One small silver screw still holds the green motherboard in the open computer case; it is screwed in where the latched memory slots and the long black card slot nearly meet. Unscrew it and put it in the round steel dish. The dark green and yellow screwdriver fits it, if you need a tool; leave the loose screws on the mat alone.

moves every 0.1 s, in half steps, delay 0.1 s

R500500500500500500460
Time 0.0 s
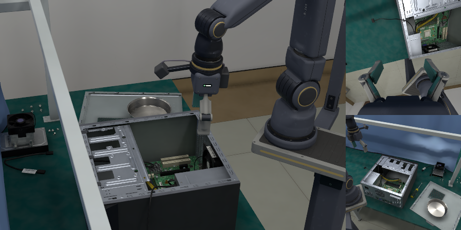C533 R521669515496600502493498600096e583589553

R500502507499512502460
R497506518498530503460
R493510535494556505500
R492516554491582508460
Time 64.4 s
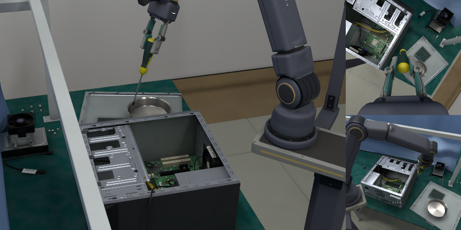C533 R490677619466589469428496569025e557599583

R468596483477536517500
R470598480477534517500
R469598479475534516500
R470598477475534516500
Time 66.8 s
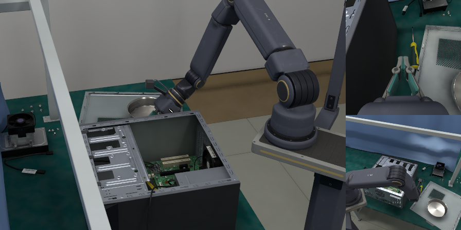C533 R484743611430563468469514594000e552638622

R500500500
hold
R493506502502496501500
R485514506506492502500
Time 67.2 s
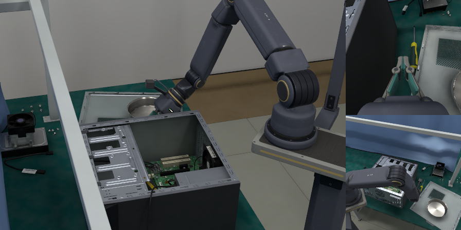C533 R484743611430563468469514594000e552638622

R473524512512484504500
R460534520518478506500
R462540517515478506500
R476538509509486504500
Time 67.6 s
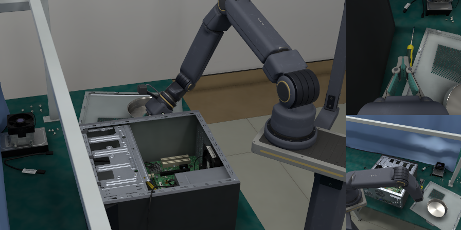C533 R477749614432564464456504590000e547644622

R492526501506494502500
R500510490
R503500482
R505498481
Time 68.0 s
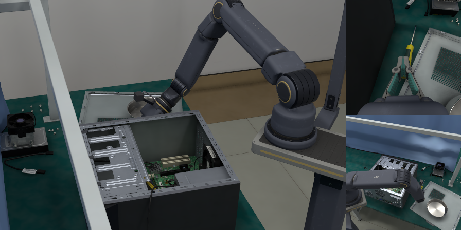C533 R476753613433564463452500588000e544650622

R505496481
R505492481
hold
R497504508
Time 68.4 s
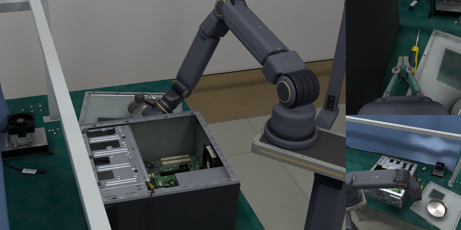C533 R476752609433564464452500588000e545648622

R497510510
R501504498
R504500485
R505498481
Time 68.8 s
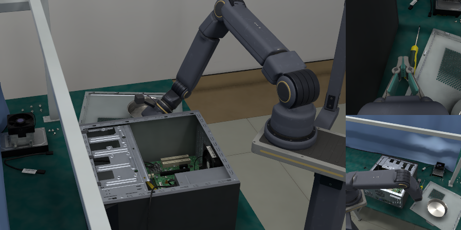C533 R476753609433564463452500588000e545649622

R505498481
R505496481
R502490484
R502482491
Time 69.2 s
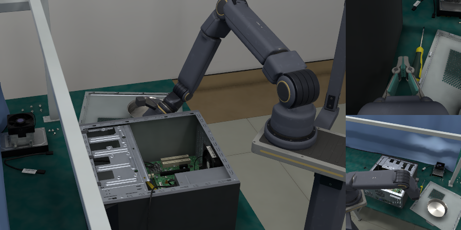C533 R477752605433564464452500588000e546647623

R502482497
hold
hold
hold
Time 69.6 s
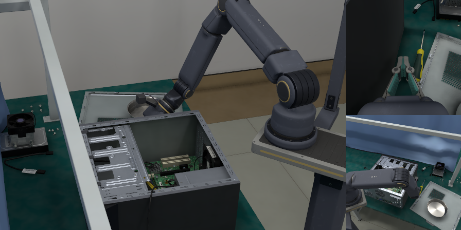C533 R478750604433564464452500588000e547645622

R496502515
R491504531
R489506547
R489510554
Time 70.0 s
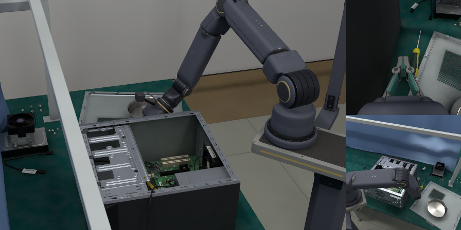C533 R476751611433564463452500588000e545646622

R492516537
R497520510
R501514496
R502504487
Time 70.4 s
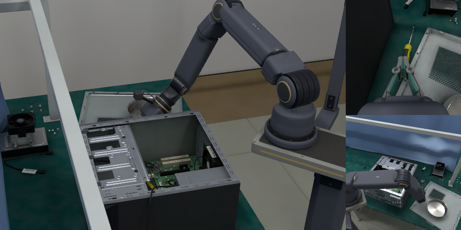C533 R475754615433564463452500588000e544650622

R505502481
R505502476
R507504475
R507504475
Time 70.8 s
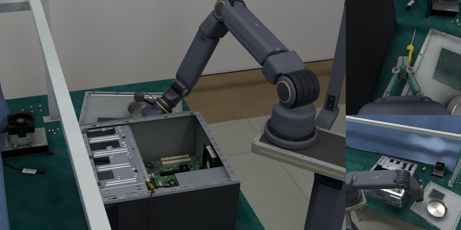C533 R476753612432564464452499588000e545649623

R503496482
R502486491
R501486496
hold
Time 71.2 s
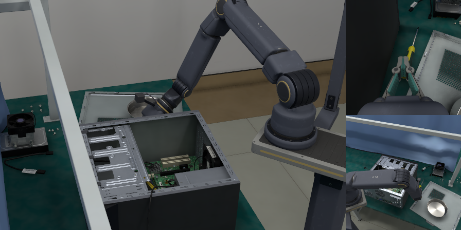C533 R477751608433564464452500588000e546647622

R500500500
hold
R500500503
R498502513500504500500
R496506522500508500500
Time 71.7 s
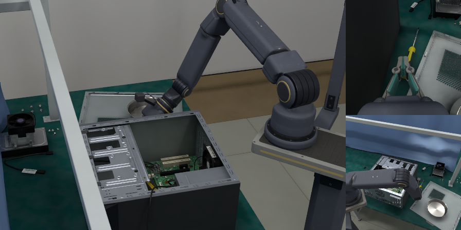C533 R477751609433564463452500588000e546647622

R498514516500506500500
R499518504
R501512496500502500500
R502502487
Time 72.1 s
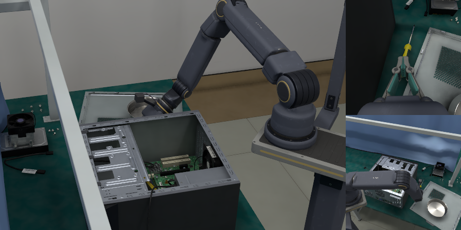C533 R476754612432564466455500590000e546649623

R504502478
R505502476
R505506474
R505506476
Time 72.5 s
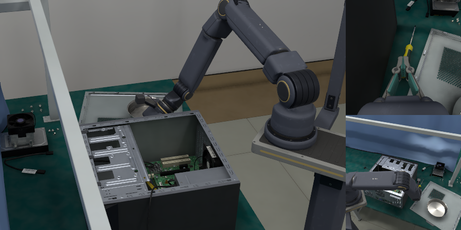C533 R476753609431564467456500590000e547649624

R505498484
R503486492
R500486497
hold
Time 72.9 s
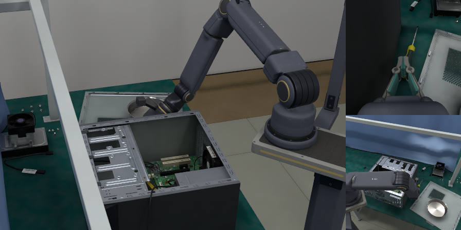C533 R477752605431564467456500590000e548647624

hold
R504500505498504499540
R507498510496508499540
R512496517492512497540
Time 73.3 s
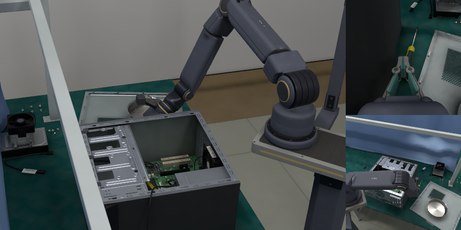C533 R477751606431565467457501590000e548647624

R517498521491516496540
R514504521490516497540
R507510518490514497540
R496516505494510498536
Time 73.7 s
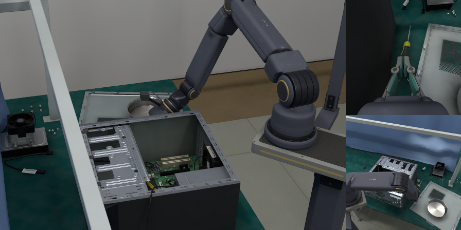C533 R481751610429564470469509595009e552647625

R489520494
R486520492
R483520492
R485520494
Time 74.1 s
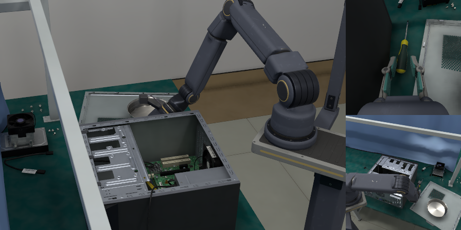C533 R479755609429564471471511595039e551651626

R488518493
R489514494
R492510494
hold
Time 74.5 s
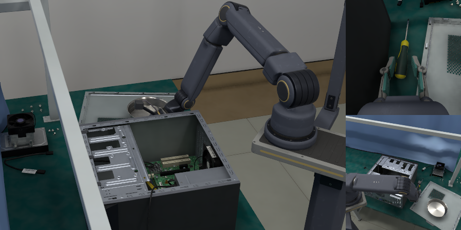C533 R476759608429564471471510595041e548655626

hold
R499500502500500500460
hold
hold
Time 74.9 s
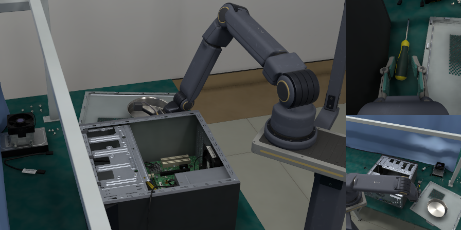C533 R475759608429564472471510595041e548655626

hold
hold
hold
hold
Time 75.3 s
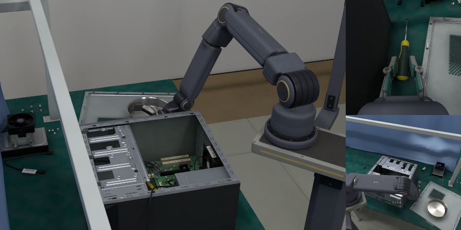C533 R475759608429564472471510595030e548655626

hold
R502494501
R507490500
R523492503
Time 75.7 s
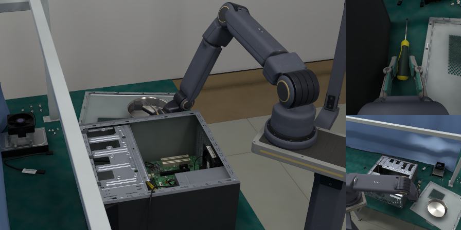C533 R476759608429564472472510595029e548655626

R542498504
R550500508
R547502508
R528506503
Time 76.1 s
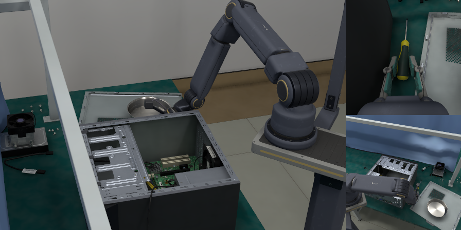C533 R484758609428564472472510595029e553653627

R509508502
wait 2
R500500500
hold
R500500500500500500512
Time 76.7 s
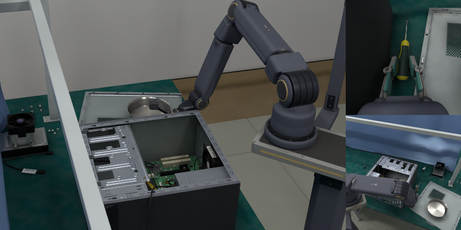C533 R487759610429564472471510595029e555653628

hold
hold
hold
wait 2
R502498501
